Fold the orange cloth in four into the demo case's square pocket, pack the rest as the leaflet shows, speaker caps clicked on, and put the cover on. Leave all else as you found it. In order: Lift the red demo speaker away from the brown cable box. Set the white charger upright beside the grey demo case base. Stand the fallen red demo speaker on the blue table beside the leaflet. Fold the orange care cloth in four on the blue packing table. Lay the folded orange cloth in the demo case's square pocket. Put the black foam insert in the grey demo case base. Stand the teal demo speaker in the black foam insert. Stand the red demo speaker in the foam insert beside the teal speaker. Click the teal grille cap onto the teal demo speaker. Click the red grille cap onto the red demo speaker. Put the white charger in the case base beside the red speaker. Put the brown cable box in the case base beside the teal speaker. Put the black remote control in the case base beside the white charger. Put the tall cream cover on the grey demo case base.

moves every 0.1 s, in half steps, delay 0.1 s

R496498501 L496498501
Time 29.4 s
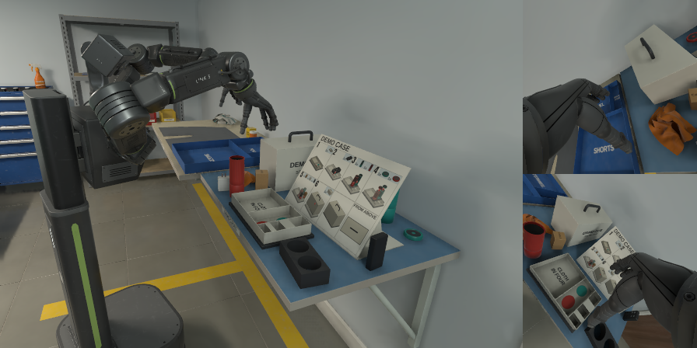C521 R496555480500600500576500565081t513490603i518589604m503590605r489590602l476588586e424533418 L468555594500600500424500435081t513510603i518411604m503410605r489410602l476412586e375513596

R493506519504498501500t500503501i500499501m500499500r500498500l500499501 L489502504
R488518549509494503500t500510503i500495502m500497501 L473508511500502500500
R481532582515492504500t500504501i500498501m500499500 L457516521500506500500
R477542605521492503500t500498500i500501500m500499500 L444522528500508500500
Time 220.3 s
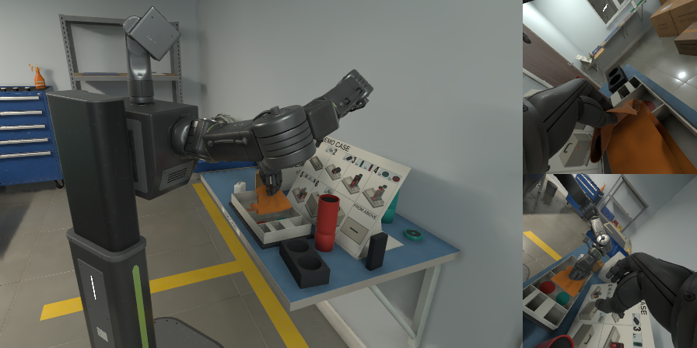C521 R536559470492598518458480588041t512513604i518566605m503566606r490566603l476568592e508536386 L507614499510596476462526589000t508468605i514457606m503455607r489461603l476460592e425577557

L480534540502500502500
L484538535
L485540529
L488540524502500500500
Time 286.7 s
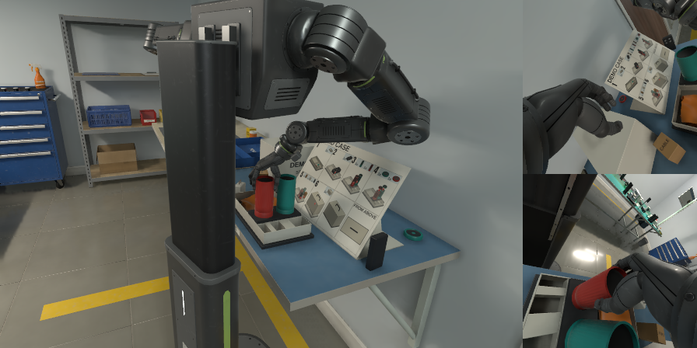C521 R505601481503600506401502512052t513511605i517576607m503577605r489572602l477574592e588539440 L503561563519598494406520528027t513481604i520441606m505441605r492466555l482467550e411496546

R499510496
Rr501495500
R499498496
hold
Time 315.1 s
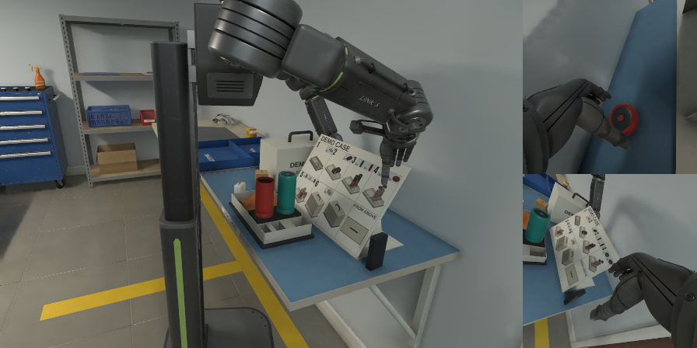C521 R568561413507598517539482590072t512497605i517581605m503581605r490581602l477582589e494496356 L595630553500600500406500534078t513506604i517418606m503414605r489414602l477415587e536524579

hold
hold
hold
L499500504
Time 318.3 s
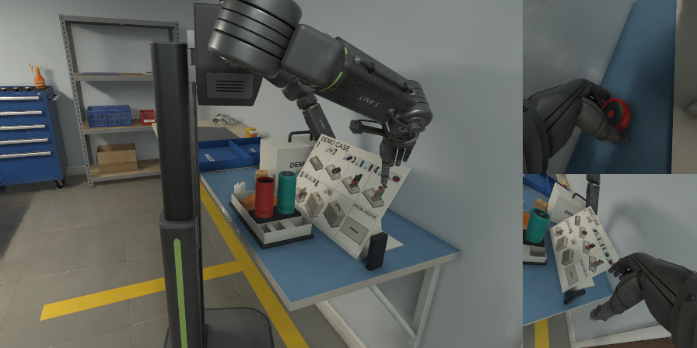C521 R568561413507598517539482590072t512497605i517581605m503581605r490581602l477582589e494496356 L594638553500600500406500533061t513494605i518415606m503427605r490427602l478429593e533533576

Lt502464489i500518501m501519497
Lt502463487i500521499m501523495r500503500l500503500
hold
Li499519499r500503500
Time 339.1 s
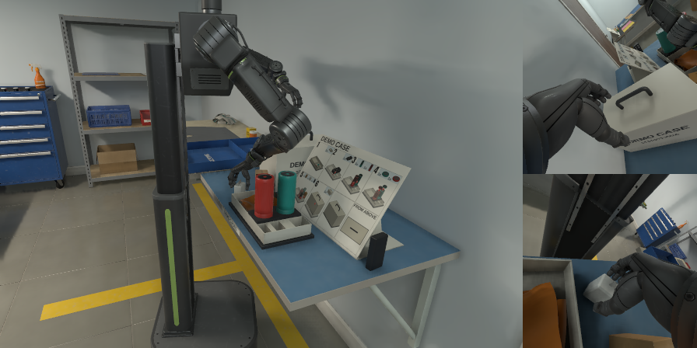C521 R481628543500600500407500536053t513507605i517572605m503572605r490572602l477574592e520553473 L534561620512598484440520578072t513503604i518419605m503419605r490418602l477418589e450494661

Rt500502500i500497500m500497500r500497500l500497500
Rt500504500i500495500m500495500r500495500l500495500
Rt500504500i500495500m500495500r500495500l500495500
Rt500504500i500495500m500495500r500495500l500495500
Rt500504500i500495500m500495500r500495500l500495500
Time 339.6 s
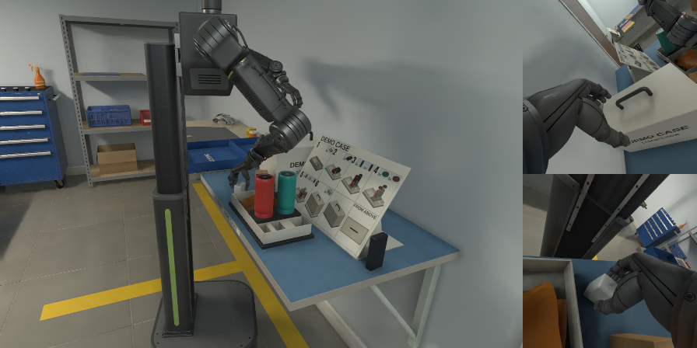C521 R481628543500600500407500536043t513511605i517566605m503566605r490567602l477568592e520552473 L534561620512598484440520578072t513503604i518419605m503419605r490418602l477418589e450494661

Rt500504500i500495500m500495500r500495500l500495500
Rt500504500i500495500m500495500r500495500l500495500
Rt500504500i500495500m500495500r500495500l500495500
Rt500505500i500495500m500495500r500495500l500495500
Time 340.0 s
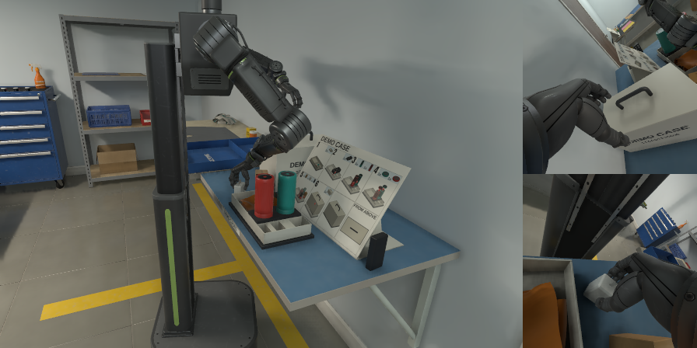C521 R481628543500600500407500536032t513516605i517560605m503560605r490560602l477561592e520552473 L534561620512598484440520578072t513503604i518419605m503419605r490418602l477418589e450494661

Rt500505500i500495500m500495500r500495500l500495500
Rt500505500i500494500m500494500r500495500l500495500
Rt500507498i500497499m500498499r500495500l500496500
Rt501519495i500492497m500497498r500498499
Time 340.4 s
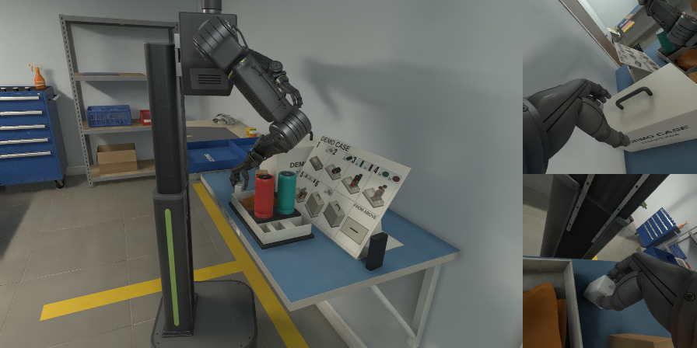C521 R480628543500600500407500536027t513517605i517556606m503556606r490556603l477556592e520552473 L534561620512598484440520578072t513503604i518419605m503419605r490418602l477418589e450494661

Rt502530489i500487495m500494497r500496499
Rt502530489i500485495m500493497
Rt502529489i499483495m501491497l500498500
Rr501495498
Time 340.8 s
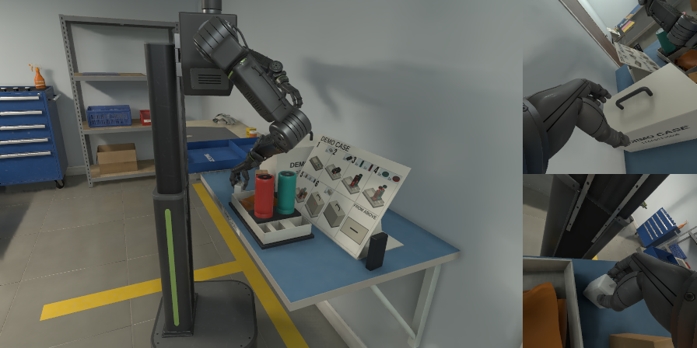C521 R481628543500600500407500536025t514520604i518557605m503557605r489556603l477554592e520552473 L534561620512598484440520578072t513503604i517419605m503419605r490418602l477418589e450494661

hold
Rt500528490i500482494
hold
hold
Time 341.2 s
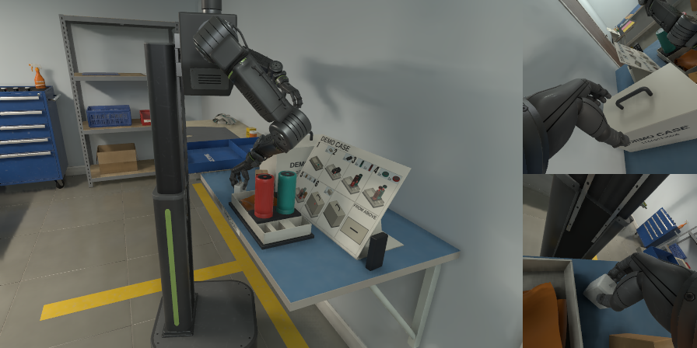C521 R481628543500600500407500536024t515520604i517557606m504556605r490555602l477552592e520552473 L534561620512598484440520578072t513503604i518419605m503419605r490418602l477418589e450494661

hold
R503470495500508500500
R509440492500516500500
R525408480498526498500
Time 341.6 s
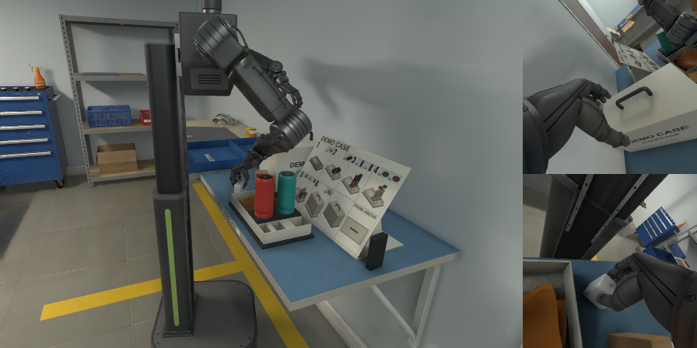C521 R481624543500600500408500540024t515520604i517557605m504556605r490555602l477552592e521551471 L534561620512598484440520578072t513503604i518419605m503419605r490418602l477418589e450494661

R541394469498534498500
R555390456498540498500e528436412
R564392449498542498500
R569396442496542499500
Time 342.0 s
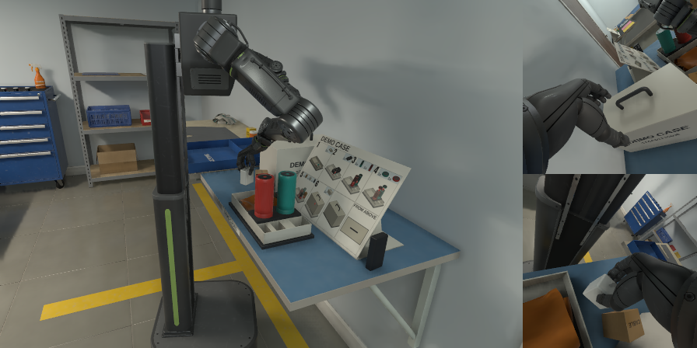C521 R488608538501600499417501556024t515520604i517557605m504556605r490555602l477552592e525544461 L534561620512598484440520578072t513503604i518419605m503419605r490418602l477418589e450494661

R573400437496542499500t498528489r500496499
R574406433494542499500
R573410429496544499500
R574418423496544501500
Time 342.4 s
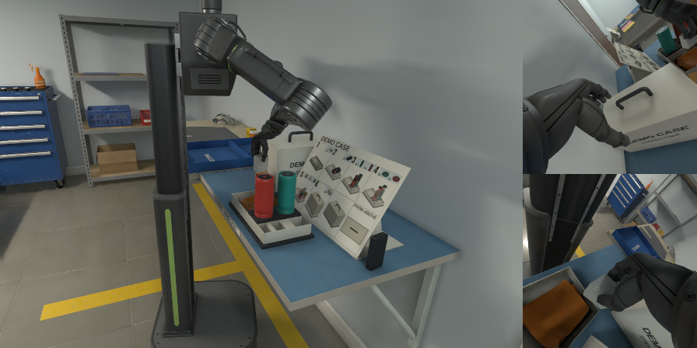C521 R501591527501600496434504575025t513520604i517557605m504557605r490556602l476552592e526532444 L534561620512598484440520578072t513503604i518419605m503419605r490418602l477418589e450494661

R572424421496546501500
R570434419494546501500
R565442418494546501500
R561452419496546501500 L498500498
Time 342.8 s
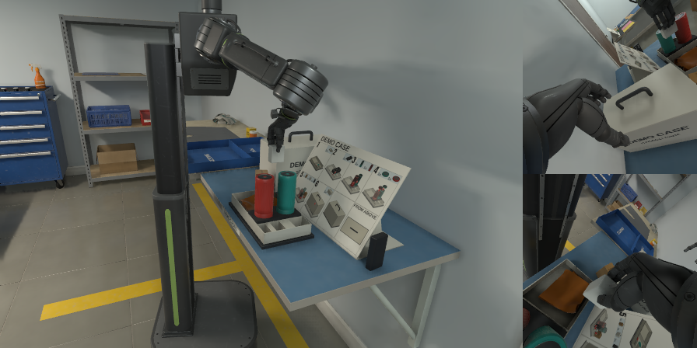C521 R516577512499600493460506591025t513520604i517557605m504557605r490556602l476552592e516517424 L534561620512598484440520578072t513503604i518419605m503419605r490418602l477418589e450494661

R555460420498546500500
R552468422498548498500
R544476424498548500500
R538484425498546500500
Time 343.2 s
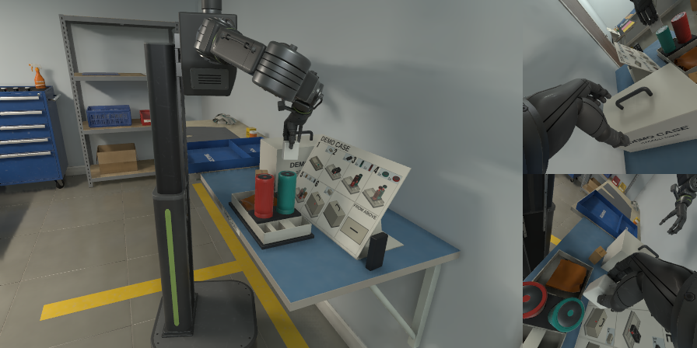C521 R525571499497600493487507599025t513520604i517557605m504557605r490556602l476552592e504510413 L534561620512598484440520578072t513503604i518419605m503419605r490418602l477418589e450494661

R530492428498546500500
R525500431500546498500
R517508434500546498500
R509516436500546498500
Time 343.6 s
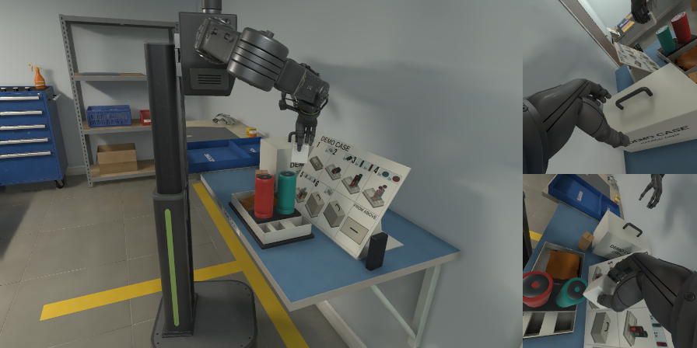C521 R531571487495600494515507599025t513520604i517557605m504557605r490556602l476552592e492505407 L534561620512598484440520578072t513503604i517419605m503419605r490418602l477418589e450494661

R502522441500546498500
R493530444502546498500
R485534450502546498500
R478542455502546498500
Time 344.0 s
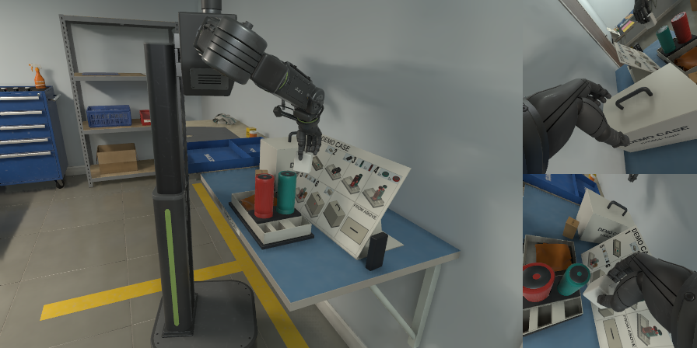C521 R531576477494600496542506591025t513520604i517557605m504557605r490556602l476552592e482501404 L534561620512598484440520578072t513503604i517419605m503419605r490418602l477418589e450494661

R471550458501546496500
R464558466501546496500
R457566471501546496500t501528490m500491497
R450576480501546496500
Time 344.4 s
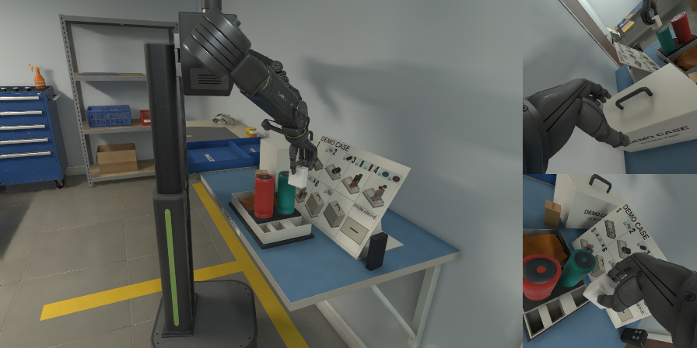C521 R525586471495600498565505576025t513520604i517557605m504557605r490556602l476552592e477500403 L534561620512598484440520578072t513503604i517419605m503419605r490418602l477418589e450494661

R445588485501546496500
R446602493501544496500
R453610498501540496500
R470602503501530496500e554568519
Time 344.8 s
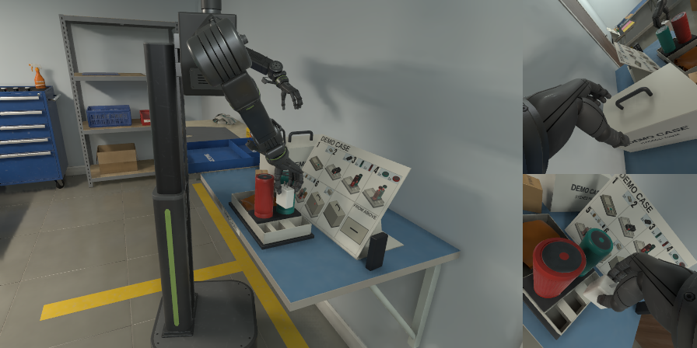C521 R516603469497600499583503556025t513520604i517557605m503556605r490556602l476552592e481506404 L534561620512598484440520578072t513503604i518419605m503419605r490418602l477418589e450494661

R484584503502520498500
R494552503500510498500
hold
hold
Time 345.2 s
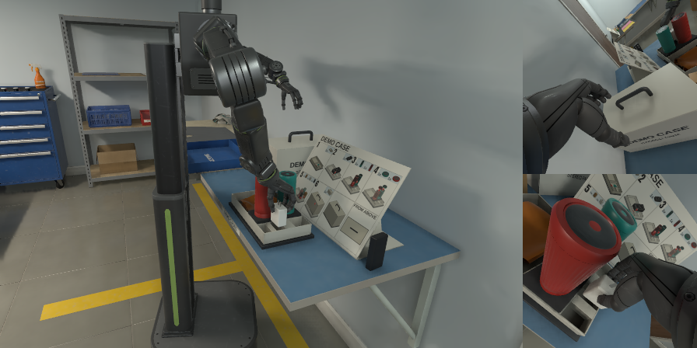C521 R515614469498600500588502548025t513520604i517557605m503556605r490556602l476552592e487515407 L534561620512598484440520578072t513503604i518419605m503419605r490418602l477418589e450494661

hold
hold
R500500498500502500500
hold
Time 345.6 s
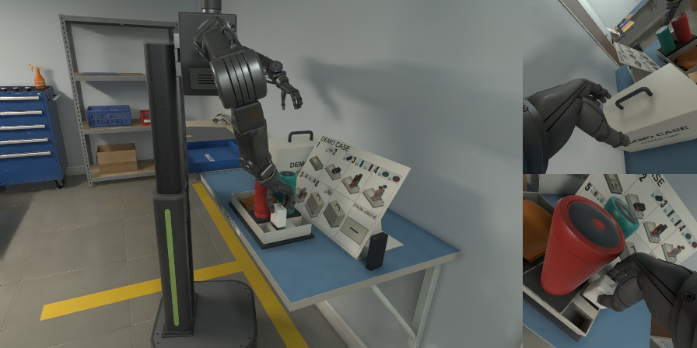C521 R515614469498600500588502548025t513520604i517557605m503556605r490556602l476552592e487515407 L534561620512598484440520578072t513503604i518419605m503419605r490418602l477418589e450494661

R498500500500504500500
R498500500500504500500
R498500500502504500500
R498500500502504500500
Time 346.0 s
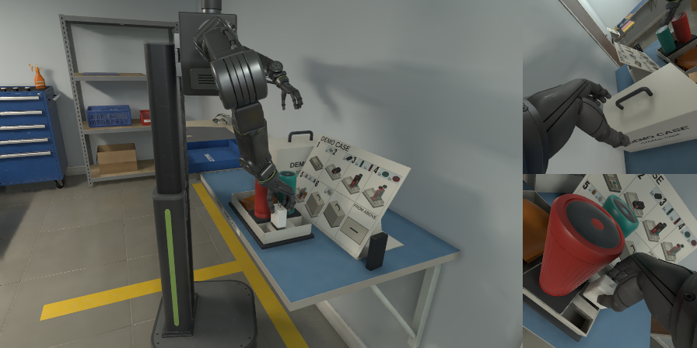C521 R515615469498600500589502546025t513520604i517557605m503556605r490556602l476552592e487515408 L534561620512598484440520578072t513503604i518419605m503419605r490418602l477418589e450494661

hold
R498500500
R498504500
R498508500
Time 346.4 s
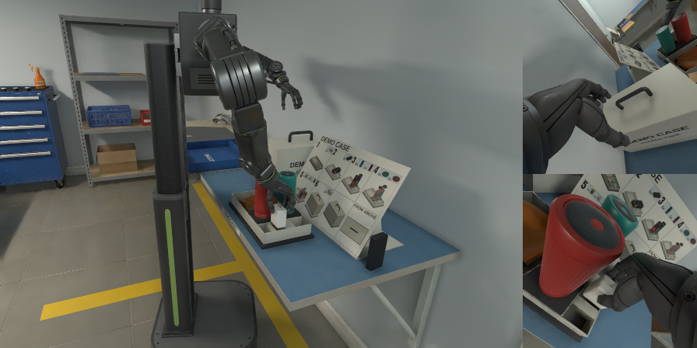C521 R515615469498600501589502545025t513520604i517557605m503556605r490556602l476552592e487515408 L534561620512598484440520578072t513503604i518419605m503419605r490418602l477418589e450494661

R498510500
R498512498
R498512498
R498514498
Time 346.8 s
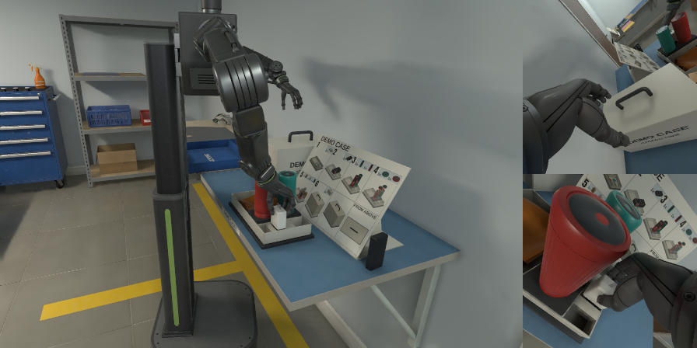C521 R515616469498600501589502545025t513520604i517556605m503556605r490556602l476552592e488516408 L534561620512598484440520578072t513503604i517419605m503419605r490418602l477418589e450494661

R498498498
hold
Rt501530490i500485495m500493498
hold
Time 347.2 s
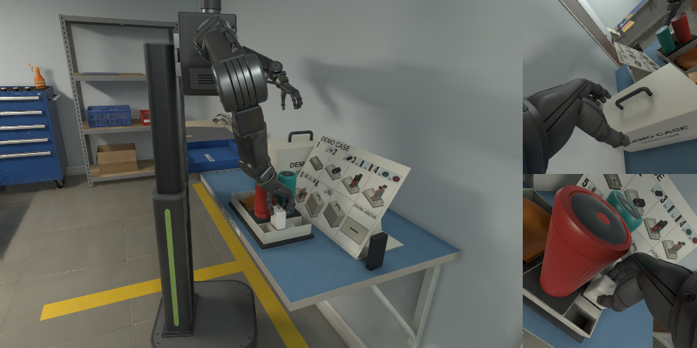C521 R515616469498600501589502545025t513519604i517556605m503556605r490555602l476552592e487517408 L534561620512598484440520578072t513503604i518419605m503419605r490418602l477418589e450494661

hold
hold
hold
R498496498
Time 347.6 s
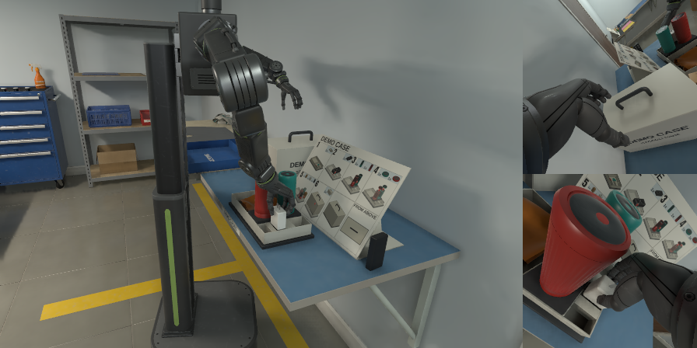C521 R515616469498600501589502545025t513519605i518556605m503556605r490555602l476552592e487517408 L534561620512598484440520578072t513503604i518419605m503419605r490418602l477418589e450494661

R500492500r501495498
R498494500498500500500
R498498502
R496498503496500501500
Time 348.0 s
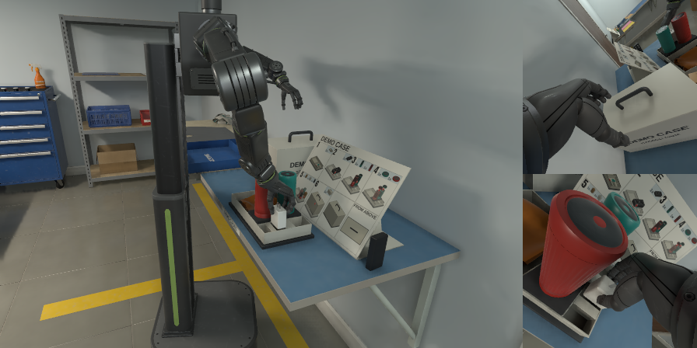C521 R515616469497600500589502545025t513519605i518556605m503556605r490555602l476552592e487516408 L534561620512598484440520578072t513503604i517419605m503419605r490418602l477418589e450494661

R496496503
hold
R498498500
R498504500500502500500
R498508500
